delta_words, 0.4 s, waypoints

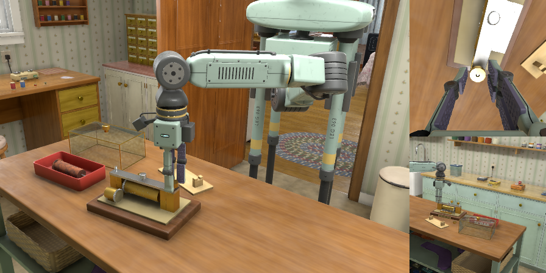R -63 384 719, 0 100 0, 24 0 97, 34. Base. Camera 1331, 1 36 93, 100 -2 0

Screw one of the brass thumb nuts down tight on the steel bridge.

R right 0 tipaway 0 close 14
